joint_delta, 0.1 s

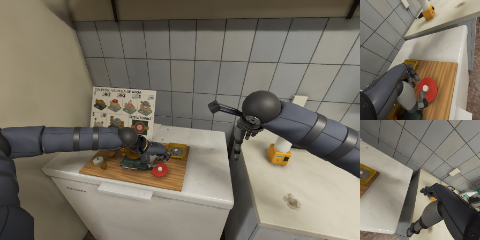R joints 92 17 -75 97 -123 97 -106, 561 5 222, 0 0 -100, 100 0 0, 96, tips 15 -12 123, 21 106 124, 4 106 125, -13 107 122, -28 104 102. L joints 106 74 -122 115 76 -37 17, 498 296 53, 0 0 -100, -87 49 0, 16, tips 17 -25 106, 17 -68 108, 6 -43 74, -10 -40 66, -22 -38 60. Torso joints 668. Base. Camera 133 36 553, 78 35 -52, 40 -92 0

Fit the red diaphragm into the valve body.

R500500500499500499499500 L477491496491479521514495t500495500i501505500m500500500r500500500l500500499 B500500500
